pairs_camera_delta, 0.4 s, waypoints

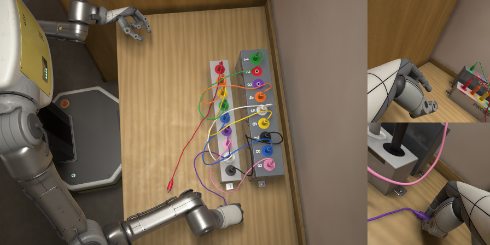R 157 320 1407, 0 24 97, 98 -18 5, 1, tips 17 38 134, 17 63 136, 7 47 73, -11 43 65. L -144 -322 1421, 66 66 35, -65 74 -18, 12, tips 15 -30 134, 17 -71 135, 7 -47 80, -11 -44 71. Base. Camera 1460, -1 -24 -97

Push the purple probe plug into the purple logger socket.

R: position x=+3 y=+13 z=-2 grip=-1 thumb thumb_x=+2 thumb_y=+20 thumb_z=-7 index index_x=+4 index_y=-21 index_z=-9 middle middle_x=+0 middle_y=+1 middle_z=-5 ring ring_x=+0 ring_y=+2 ring_z=-4 | L: position x=+0 y=+0 z=+0 grip=-1 thumb thumb_x=+0 thumb_y=-1 thumb_z=+0 index index_x=+0 index_y=+0 index_z=+0 middle middle_x=+0 middle_y=+0 middle_z=+0 ring ring_x=+0 ring_y=+0 ring_z=+0 | base forward=+0 left=+0 turn_left=+0.0
